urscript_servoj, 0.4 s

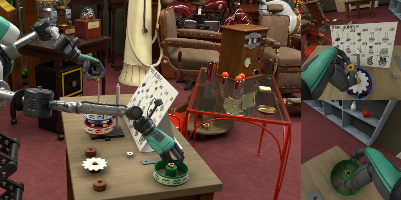R joints 104 48 -107 43 77 -44 79, 737 -526 88, 41 22 -88, 46 -89 0, 60, tips 15 10 124, 24 84 125, 6 85 125, -10 40 66, -21 39 60. L joints 130 13 -96 99 71 -80 125, 521 -111 260, 25 -41 -88, -90 -43 -5, 8, tips 18 -30 107, 18 -61 109, 6 -45 63, -10 -43 56, -22 -41 51. Torso joints 205. Base. Camera 308 -1595 736, 28 89 -35, 96 -28 5
servoj([1.8223, 0.8391, -1.8695, 0.7569, 1.3366, -0.7605, 1.3742]) # right
rq_move(96) # right
set_thumb([0.015, 0.010, 0.124]) # right
set_index([0.024, 0.084, 0.125]) # right
set_middle([0.006, 0.085, 0.125]) # right
set_ring([-0.010, 0.040, 0.066]) # right
set_little([-0.021, 0.039, 0.060]) # right
servoj([2.2649, 0.2284, -1.6708, 1.7340, 1.2401, -1.3930, 2.1761]) # left
rq_move(234) # left
set_thumb([0.018, -0.030, 0.107]) # left
set_index([0.018, -0.061, 0.109]) # left
set_middle([0.006, -0.045, 0.063]) # left
set_ring([-0.010, -0.043, 0.056]) # left
set_little([-0.022, -0.041, 0.051]) # left
set_torso([0.205])
set_base([0.000, 0.000, 0.0000])

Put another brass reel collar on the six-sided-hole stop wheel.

servoj([1.8226, 0.8397, -1.8697, 0.7581, 1.3362, -0.7605, 1.3747]) # right
set_thumb([0.015, 0.009, 0.124]) # right
set_little([-0.021, 0.040, 0.060]) # right
servoj([2.2298, 0.1927, -1.6882, 1.7066, 1.1992, -1.3693, 2.2057]) # left
rq_move(255) # left
set_thumb([0.016, -0.035, 0.103]) # left
set_index([0.020, -0.050, 0.103]) # left
set_little([-0.021, -0.041, 0.051]) # left
set_base([0.000, 0.000, 0.0001])
